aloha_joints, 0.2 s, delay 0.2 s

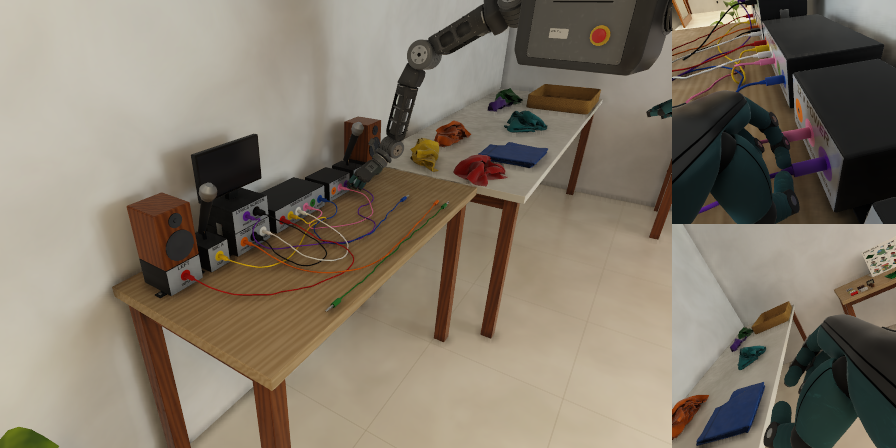R joints -33 46 -12 134 67 -15 26, 346 -105 370, 8 89 -45, 99 -2 15, 9, tips 18 30 106, 18 64 108, 7 43 75, -10 40 66. L joints -37 60 -57 57 68 -38 -148, -261 653 30, -20 45 -87, 95 31 -6, 0, tips 17 -36 106, 22 -53 108, 7 -45 63, -10 -43 56. Torso joints 612. Base. Camera -1373 -565 726, 57 68 -46, 76 -65 -1
[-0.637, 1.053, -0.998, 0.986, 1.184, -0.670, -2.581, 0.00, 0.017, -0.036, 0.106, 0.022, -0.053, 0.108, 0.007, -0.045, 0.063, -0.010, -0.043, 0.056, -0.572, 0.803, -0.211, 2.341, 1.174, -0.256, 0.456, 0.09, 0.018, 0.030, 0.106, 0.018, 0.064, 0.108, 0.007, 0.043, 0.075, -0.010, 0.040, 0.066, 0.612, 0.000, 0.000, 0.000]

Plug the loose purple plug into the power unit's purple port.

[-0.634, 1.056, -1.002, 0.972, 1.164, -0.675, -2.571, 0.00, 0.018, -0.045, 0.102, 0.020, -0.045, 0.104, 0.007, -0.045, 0.063, -0.010, -0.043, 0.056, -0.568, 0.784, -0.219, 2.339, 1.157, -0.265, 0.460, 0.09, 0.018, 0.030, 0.106, 0.017, 0.064, 0.108, 0.007, 0.043, 0.075, -0.010, 0.040, 0.066, 0.612, 0.000, 0.000, -0.001]
